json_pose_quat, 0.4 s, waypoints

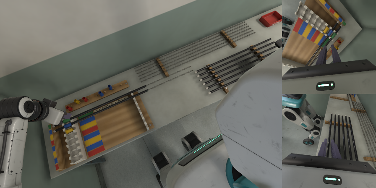R 278 -549 63, 8 76 -64, 99 -11 0, 17. L 534 398 169, 20 -2 -98, 76 63 14, 20. Base. Camera 201 147 775, 37 -13 -92, -50 -86 -8
{"right": {"position": [0.278, -0.549, 0.063], "rotation": [0.283, -0.674, -0.605, -0.315], "gripper": 0.017}, "left": {"position": [0.534, 0.398, 0.169], "rotation": [0.094, 0.428, 0.898, 0.032], "gripper": 0.020}, "base": [0.000, 0.000, 0.000]}

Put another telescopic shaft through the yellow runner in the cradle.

{"right": {"position": [0.276, -0.553, 0.061], "rotation": [0.282, -0.677, -0.602, -0.316]}}
